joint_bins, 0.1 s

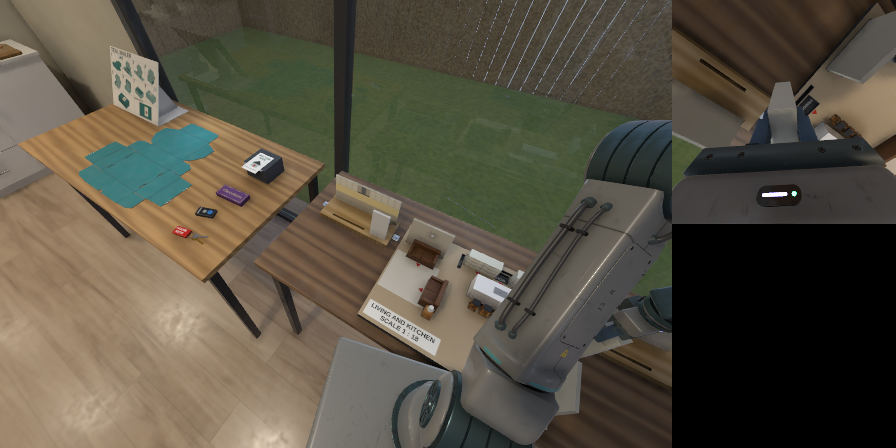R joints 14 41 -49 112 44 46 65, 357 -363 146, 0 0 -100, -47 88 0, 31. Torso joints 552. Base. Camera -4 172 777, 60 19 -78, 30 -95 0

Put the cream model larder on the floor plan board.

118 132 123 128 134 130 158 43 128 128 128 128
